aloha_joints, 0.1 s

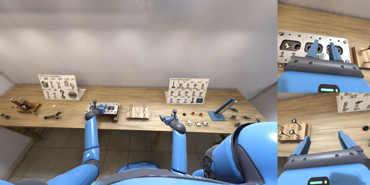R joints 22 -20 121 18 -54 157, 461 -308 168, 76 -4 -65, -5 -100 0, 94. L joints 10 7 89 25 -48 148, 653 248 159, 79 -17 -59, -22 -98 -1, 38. Torso joints 801. Base. Camera 108 -12 906, 66 -10 -74, -15 -99 0
[0.177, 0.127, 1.562, 0.434, -0.830, 2.587, 0.40, 0.376, -0.356, 2.109, 0.306, -0.941, 2.741, 1.00, 0.801, 0.000, 0.000, 0.000]

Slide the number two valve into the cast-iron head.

[0.092, 0.089, 1.608, 0.440, -0.843, 2.579, 0.43, 0.377, -0.356, 2.109, 0.307, -0.941, 2.739, 1.00, 0.801, 0.000, 0.000, 0.000]
